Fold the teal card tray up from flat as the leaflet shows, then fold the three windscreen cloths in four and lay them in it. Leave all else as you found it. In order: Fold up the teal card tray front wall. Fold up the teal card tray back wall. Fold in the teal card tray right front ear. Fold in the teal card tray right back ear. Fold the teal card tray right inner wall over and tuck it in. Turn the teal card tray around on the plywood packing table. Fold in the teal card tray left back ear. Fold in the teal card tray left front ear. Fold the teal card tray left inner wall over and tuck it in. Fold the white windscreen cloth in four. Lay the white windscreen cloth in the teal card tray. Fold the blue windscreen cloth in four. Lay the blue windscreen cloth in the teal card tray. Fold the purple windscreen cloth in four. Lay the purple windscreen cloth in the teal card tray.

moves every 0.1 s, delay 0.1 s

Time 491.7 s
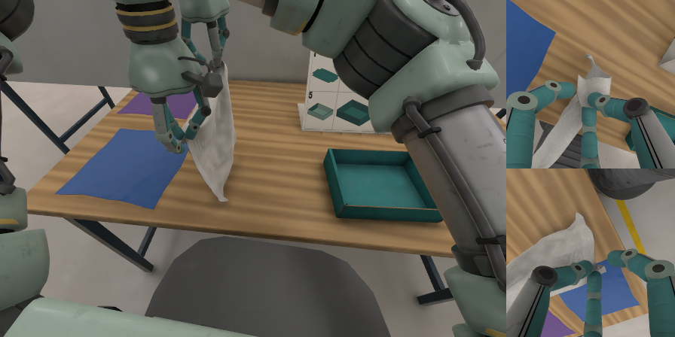C549 R471555319500600500408500461016t500494645i526515646m493509646e539516310 L478544372502598520561483578015t500505644i525485646m491492645e425503318 E509549

R529510495 L528510495498500500500
R529510495 L530510495
R529511495 L530510495498500500500
R528511495 L529511495
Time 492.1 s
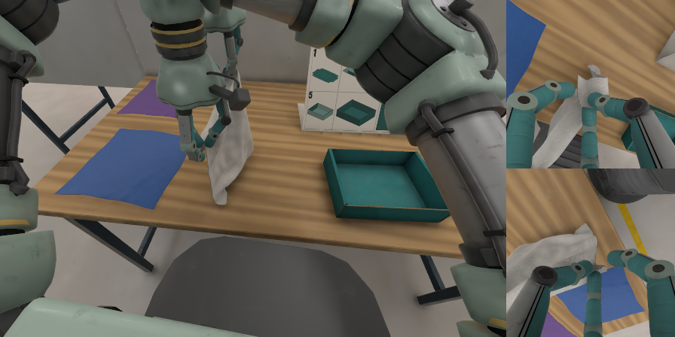C549 R480558318500600500408500462016t500494645i526515646m493509646e548519313 L486547371502598518560484578015t500505644i525485646m491492645e431505320 E509549

R527512495 L528513495498500501500
R527513495 L527514495497500501500
R526515495 L526514495
R526515495 L525515495497500500500
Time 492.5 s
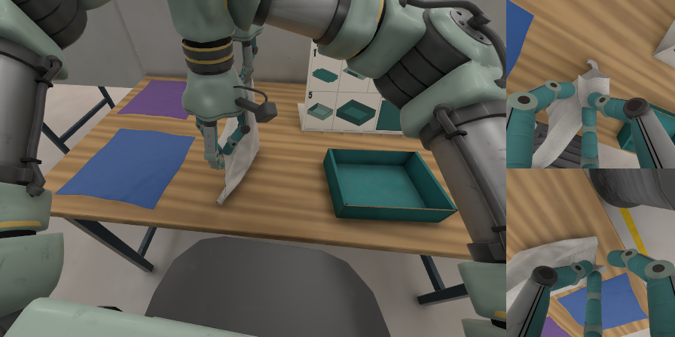C549 R487562317500600500408500462016t500494645i526515646m493509646e555523314 L494551370502599516561486578015t500505644i525485646m491492645e437507322 E509549

R525516495 L525516495497500500500
R525517495 L525516495497500500500
R524517495e525519502 L525517495497500500500
R524518495e524522502 L524518495497500500500
